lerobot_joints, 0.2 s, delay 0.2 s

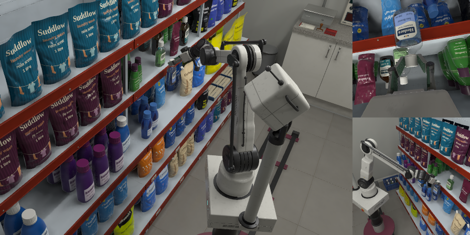R joints 74 21 117 42 59 -59, 373 -686 403, 69 -35 -64, 45 89 0, 33. Torso joints 404. Base. Camera 380 1170 1446, -3 -79 -62, -100 -3 8
{"j1.pos": 74.0, "j2.pos": 20.6, "j3.pos": 117.3, "j4.pos": 41.6, "j5.pos": 58.5, "j6.pos": -59.3, "grip.pos": 26, "t1.pos": 404.1, "forward.pos": 0.0, "left.pos": 0.0, "turn_left.pos": 0.0}

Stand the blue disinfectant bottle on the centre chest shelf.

{"j1.pos": 69.9, "j2.pos": 12.1, "j3.pos": 108.2, "j4.pos": 40.1, "j5.pos": 55.6, "j6.pos": -55.9, "grip.pos": 14, "t1.pos": 404.2, "forward.pos": -0.1, "left.pos": -0.1, "turn_left.pos": 0.0}
